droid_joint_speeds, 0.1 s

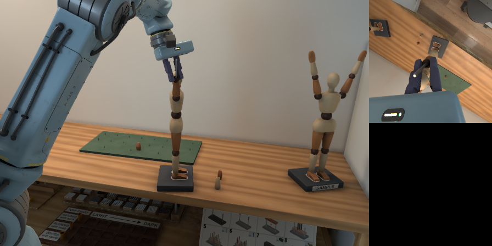R joints 55 28 60 81 -79 113 -73, 512 -203 370, -11 -32 -94, -67 72 -17, 16. Torso joints 467. Camera -297 -430 541, 91 22 -34, 24 -97 2

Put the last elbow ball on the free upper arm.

[-0.02, -0.01, -0.02, 0.01, -0.03, 0.00, 0.02, 0.58, 0.000]
